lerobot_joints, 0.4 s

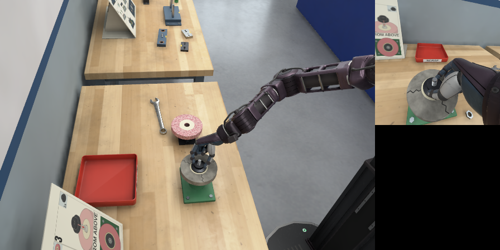R joints 30 50 -43 97 21 -55 98, 573 -257 123, 37 39 -84, 73 -68 0, 18, tips 13 17 105, 13 59 105, 6 38 53, -8 35 48, -18 35 43. Torso joints 827. Base. Camera 864 322 940, -27 -65 -71, -94 33 5
{"j1.pos": 30.4, "j2.pos": 49.5, "j3.pos": -42.6, "j4.pos": 97.2, "j5.pos": 20.6, "j6.pos": -55.3, "j7.pos": 97.7, "grip.pos": 23, "thumb_x.pos": 12.8, "thumb_y.pos": 17.4, "thumb_z.pos": 104.6, "index_x.pos": 12.6, "index_y.pos": 59.4, "index_z.pos": 105.1, "middle_x.pos": 5.7, "middle_y.pos": 37.6, "middle_z.pos": 53.1, "ring_x.pos": -8.0, "ring_y.pos": 35.2, "ring_z.pos": 47.7, "little_x.pos": -18.2, "little_y.pos": 34.7, "little_z.pos": 43.2, "t1.pos": 827.3, "forward.pos": 0.0, "left.pos": 0.0, "turn_left.pos": 0.0}

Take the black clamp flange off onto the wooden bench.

{"j1.pos": 31.9, "j2.pos": 51.1, "j3.pos": -41.3, "j4.pos": 100.9, "j5.pos": 23.0, "j6.pos": -58.6, "j7.pos": 97.2, "grip.pos": 4, "thumb_x.pos": 13.6, "thumb_y.pos": 28.2, "thumb_z.pos": 102.7, "index_x.pos": 13.6, "index_y.pos": 50.3, "index_z.pos": 103.1, "middle_x.pos": 5.7, "middle_y.pos": 37.7, "middle_z.pos": 53.1, "ring_x.pos": -9.1, "ring_y.pos": 36.0, "ring_z.pos": 47.9, "little_x.pos": -17.9, "little_y.pos": 34.8, "little_z.pos": 43.1, "t1.pos": 827.3, "forward.pos": 0.0, "left.pos": 0.0, "turn_left.pos": 0.0}
